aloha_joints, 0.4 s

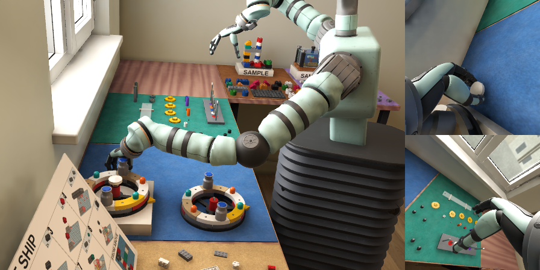R joints 110 66 -75 130 -138 103 -121, 446 -108 1056, 0 0 -100, 100 0 0, 81, tips 13 -10 103, 18 89 104, 3 90 105. L joints 42 49 -19 65 79 -64 2, 625 388 777, 0 0 -100, -95 30 0, 32, tips 13 -16 105, 18 -61 106, 3 -61 105. Torso joints 209. Base. Camera 162 1348 1428, 21 -88 -43, -96 -26 8
[0.735, 0.847, -0.332, 1.142, 1.385, -1.112, 0.040, 0.40, 0.013, -0.016, 0.105, 0.018, -0.061, 0.106, 0.003, -0.061, 0.105, 1.917, 1.145, -1.312, 2.270, -2.408, 1.792, -2.115, 1.00, 0.013, -0.010, 0.103, 0.018, 0.089, 0.104, 0.003, 0.090, 0.105, 0.209, 0.000, 0.000, 0.000]

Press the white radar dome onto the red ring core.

[0.736, 0.846, -0.332, 1.140, 1.385, -1.109, 0.037, 0.18, 0.014, -0.030, 0.102, 0.017, -0.053, 0.104, 0.003, -0.058, 0.105, 1.917, 1.144, -1.312, 2.268, -2.408, 1.791, -2.116, 1.00, 0.013, -0.010, 0.103, 0.018, 0.089, 0.104, 0.003, 0.090, 0.105, 0.209, 0.000, 0.000, 0.000]
